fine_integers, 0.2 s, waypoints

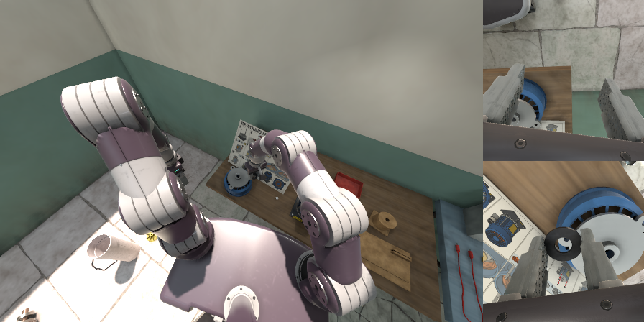R 437 73 173, 1 1 -100, -66 75 0, 37. L 269 379 297, 0 0 -100, 47 88 0, 80. Base. Camera 11 22 914, 55 16 -82, 27 -96 0
43724,7303,17260,-11118,29251,143,3713,26926,37852,29708,7624,30427,-12,8000,0,0,0

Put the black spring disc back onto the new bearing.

42764,1275,19375,-11156,29353,14,2828,26950,37885,29703,7624,30427,25,8000,-2,-1,-2
